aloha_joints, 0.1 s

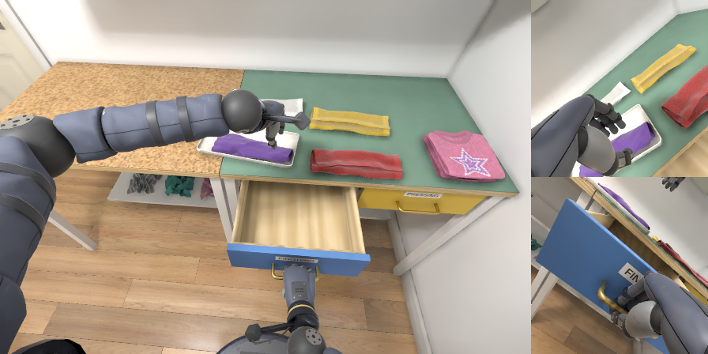R joints -16 19 -52 107 -56 -53 73, 340 -38 688, 36 3 -93, 93 7 36, 0, tips 15 46 123, 22 53 125, 4 47 123, -13 49 121, -27 57 109. L joints 77 29 -86 100 37 -64 71, 608 21 951, 15 -12 -98, -97 20 -17, 31, tips 15 -24 124, 21 -69 125, 4 -69 126, -12 -70 121, -28 -72 110. Torso joints 697. Base. Head 5 52. Camera 127 6 1401, 61 5 -79, 9 -100 0
[1.339, 0.501, -1.502, 1.749, 0.644, -1.123, 1.235, 0.32, 0.015, -0.024, 0.124, 0.021, -0.069, 0.125, 0.004, -0.069, 0.126, -0.012, -0.070, 0.121, -0.028, -0.072, 0.110, -0.273, 0.324, -0.910, 1.876, -0.979, -0.927, 1.269, 0.00, 0.015, 0.046, 0.123, 0.022, 0.053, 0.125, 0.004, 0.047, 0.123, -0.013, 0.049, 0.121, -0.027, 0.057, 0.109, 0.697, 0.000, 0.000, 0.000, 0.086, 0.906]

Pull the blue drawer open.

[1.340, 0.502, -1.501, 1.755, 0.642, -1.126, 1.238, 0.32, 0.015, -0.023, 0.125, 0.021, -0.070, 0.125, 0.004, -0.069, 0.125, -0.013, -0.070, 0.121, -0.028, -0.072, 0.110, -0.303, 0.336, -0.919, 1.908, -0.965, -0.942, 1.246, 0.00, 0.020, 0.075, 0.105, 0.020, 0.032, 0.116, 0.005, 0.041, 0.120, -0.012, 0.046, 0.119, -0.026, 0.053, 0.108, 0.697, 0.000, 0.000, 0.000, 0.085, 0.906]
